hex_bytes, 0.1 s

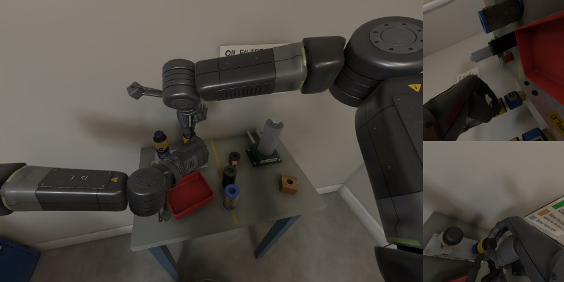R -61 348 400, -1 100 -1, 7 1 100, 19, tips 14 29 124, 24 63 125, 6 64 124, -10 41 57, -21 41 52. L -52 381 368, -20 31 93, -98 0 -21, 4, tips 15 -33 124, 16 -60 125, 7 -45 62, -10 -43 56, -22 -42 51. Base. Head -12 38. Camera 1309, 2 70 71, 100 -2 0

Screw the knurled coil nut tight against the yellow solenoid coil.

8007F57FD8087FFA92F3C80F801801800800800800800800800800800800800800800800800800800800FFF800800800800800800800800800800800800800800800800800800800800
